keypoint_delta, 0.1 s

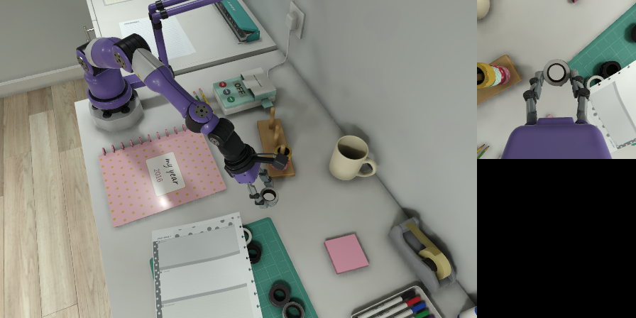R 65 696 407, 47 87 -16, -31 -1 -95, 44. Camera 768, 0 81 59, 100 0 0

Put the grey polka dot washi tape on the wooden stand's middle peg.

R502489519499499499504500507
